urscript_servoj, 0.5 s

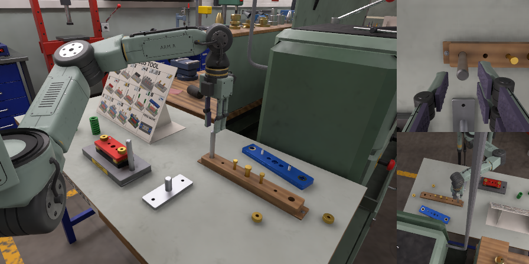R joints -50 114 80 92 -115 -98 135, 731 -1 153, 0 0 -100, 0 -100 0, 34. Torso joints 611. Base. Camera 198 -429 485, 65 60 -47, 68 -73 2
servoj([-0.8810, 1.9937, 1.3959, 1.6058, -2.0059, -1.7156, 2.3502])
rq_move(182)
set_torso([0.611])
set_base([0.000, 0.000, 0.0000])

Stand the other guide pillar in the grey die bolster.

servoj([-0.8955, 1.9428, 1.4423, 1.6736, -1.9556, -1.6520, 2.3267])
